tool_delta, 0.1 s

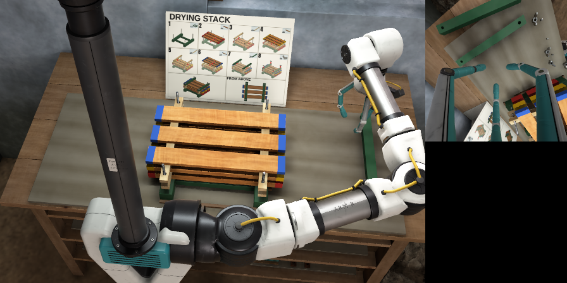R 407 1128 903, -1 100 0, -92 -1 -38, 57, tips 0 -35 200, 30 17 200, -30 17 199. Base. Camera 1302, -1 81 59, 100 1 0

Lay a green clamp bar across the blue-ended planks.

R527461544501500530501t500499500i500500500m500500500 B500500500
